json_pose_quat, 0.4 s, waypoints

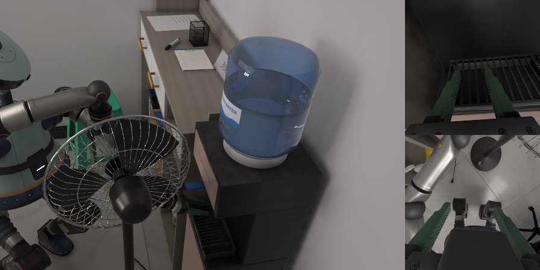R 406 59 931, 0 0 -100, 0 -100 0, 80. L 698 256 663, 62 63 -46, 72 -70 0, 43. Camera 1104 -640 1768, -35 71 -61, 86 51 9
{"right": {"position": [0.406, 0.059, 0.931], "rotation": [0.000, -1.000, 0.000, 0.000], "gripper": 0.080}, "left": {"position": [0.698, 0.256, 0.663], "rotation": [0.200, -0.788, -0.332, -0.478], "gripper": 0.043}}

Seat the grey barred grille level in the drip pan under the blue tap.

{"left": {"position": [0.714, 0.268, 0.658], "rotation": [0.203, -0.792, -0.337, -0.468], "gripper": 0.034}}
